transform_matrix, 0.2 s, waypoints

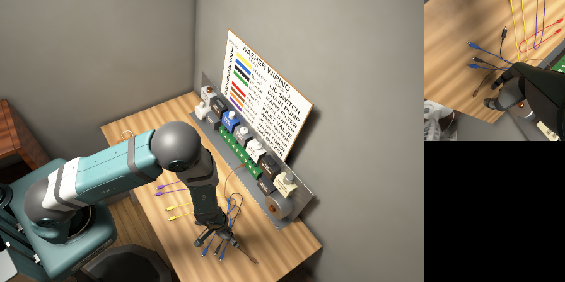R 429 -298 125, 19 -78 -60, 35 62 -70, 15, tips 15 26 124, 15 68 125, 6 44 74. Base. Camera 110 -425 1134, 44 40 -80, 73 -68 7
matrix: -0.916 0.352 0.191 0.429 0.075 0.621 -0.781 -0.298 -0.393 -0.701 -0.595 0.125; gripper: 0.015; thumb: 0.015 0.026 0.124; index: 0.015 0.068 0.125; middle: 0.006 0.044 0.074
base: 0.000 0.000 0.000

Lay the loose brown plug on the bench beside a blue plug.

matrix: -0.429 0.902 0.059 0.456 0.543 0.309 -0.780 -0.332 -0.722 -0.303 -0.622 0.141; gripper: 0.014; index: 0.015 0.067 0.125; middle: 0.006 0.044 0.075
base: 0.001 0.000 -0.001
